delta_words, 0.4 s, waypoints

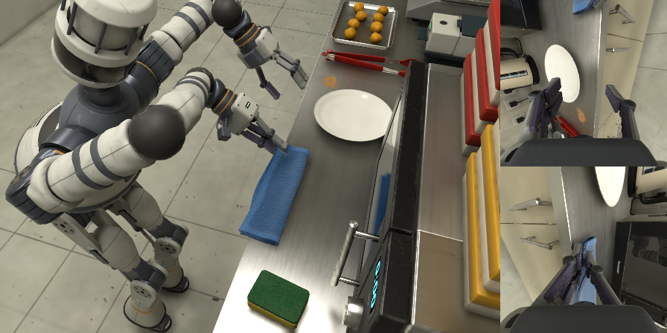R 64 681 672, 77 58 -26, 52 -81 -25, 5. L 92 628 823, 63 75 -21, -71 67 24, 75. Camera 711, 0 75 66, 100 0 0

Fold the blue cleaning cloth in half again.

R right 2 up 35 near 22 tipaway 27 cw 18 tipright 19 close 4 L right 0
